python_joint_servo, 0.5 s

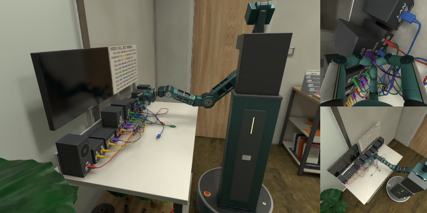R joints -103 41 70 -25 -31 -152, -39 705 93, -4 69 -73, -6 -73 -68, 14, tips 0 -16 136, 13 8 136, -13 8 135. Torso joints 547. Base. Camera -1158 282 535, 91 22 -35, 23 -97 -1
arm.servo_j([-1.794, 0.721, 1.230, -0.443, -0.544, -2.657])
arm.gripper.move(0.014)
arm.move_thumb(0.000, -0.016, 0.136)
arm.move_index(0.013, 0.008, 0.136)
arm.move_middle(-0.013, 0.008, 0.135)
torso.move(0.547)
base.move(0.000, 0.000, 0.000)

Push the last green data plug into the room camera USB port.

arm.servo_j([-1.795, 0.712, 1.270, -0.425, -0.573, -2.679])
arm.gripper.move(0.022)
arm.move_thumb(0.000, -0.020, 0.137)
arm.move_index(0.016, 0.010, 0.136)
arm.move_middle(-0.017, 0.010, 0.136)
